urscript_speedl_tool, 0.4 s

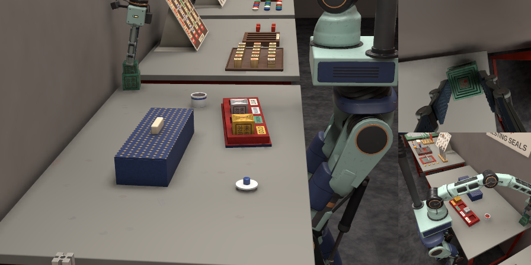R -250 504 2092, -20 98 0, 0 0 100, 49. Base. Camera 614, -1 35 94, 100 3 0

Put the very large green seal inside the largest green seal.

speedl(in_tool([-0.013, 0.001, 0.056, 0.00, 0.00, 0.00]), a=5)
rq_move(182)
set_base([0.000, 0.000, 0.000])
